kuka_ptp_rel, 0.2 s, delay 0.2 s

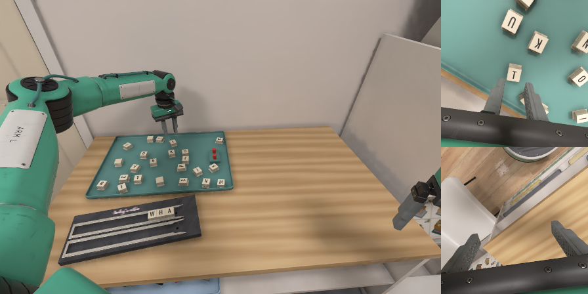R joints 108 52 -88 123 -73 97 -108, 454 -211 231, 0 0 -100, 0 100 0, 110. L joints 100 50 -116 58 106 -78 61, 708 529 70, 0 0 -100, -83 56 0, 30. Torso joints 591. Base. Head 25 38. Camera 134 37 555, 72 33 -61, 42 -91 0

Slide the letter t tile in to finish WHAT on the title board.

L: PTP_REL {A1 -1.18, A2 -0.42, A3 -1.10, A4 -0.39, A5 0.70, A6 1.96, A7 -0.21}
